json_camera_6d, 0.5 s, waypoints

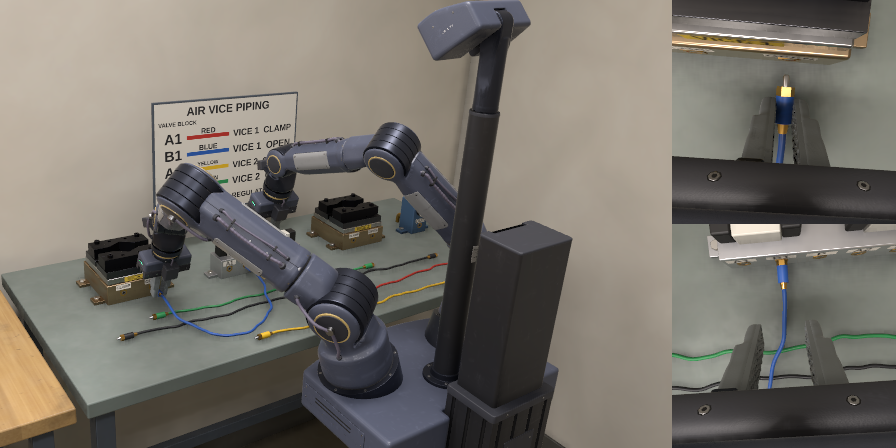R -175 21 1811, -28 74 61, 80 -17 57, 32. L -415 155 1736, -27 75 61, 81 -17 57, 12. Base. Camera 861, 7 -92 -38
{"right": {"position": [-0.175, 0.021, 1.811], "rotation": [-0.526, -0.650, 0.548, 0.803, -0.169, 0.571], "gripper": 0.032}, "left": {"position": [-0.415, 0.155, 1.736], "rotation": [-0.525, -0.642, 0.559, 0.807, -0.166, 0.567], "gripper": 0.012}, "base": [0.000, 0.000, 0.000]}

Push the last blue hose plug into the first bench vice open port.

{"right": {"position": [-0.175, 0.021, 1.811], "rotation": [-0.526, -0.650, 0.548, 0.803, -0.169, 0.571], "gripper": 0.032}, "left": {"position": [-0.422, 0.151, 1.747], "rotation": [-0.527, -0.635, 0.565, 0.807, -0.164, 0.568], "gripper": 0.000}, "base": [0.000, 0.000, 0.000]}
